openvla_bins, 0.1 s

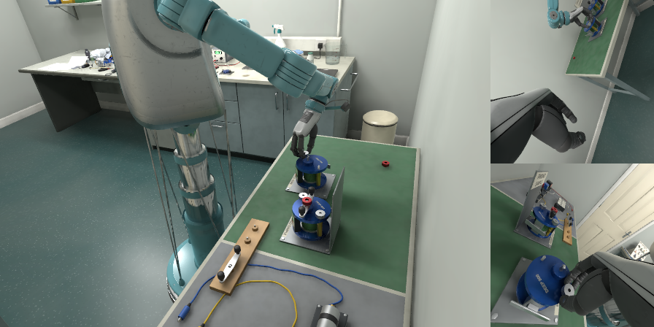R 196 -36 1066, 9 84 53, -78 39 -49, 19, tips 15 29 124, 24 62 125, 6 63 125. L 109 -433 1501, 33 64 69, -70 -33 64, 11, tips 16 -28 124, 16 -65 125, 6 -43 74. Base. Camera 656, -9 -84 -53

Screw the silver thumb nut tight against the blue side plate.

128 128 128 130 146 140 5 128 130 128 128 127 128 128 128 128 128 128 128 128 128 128 29 128 128 128 128 128 128 128 128 128 128 128 128
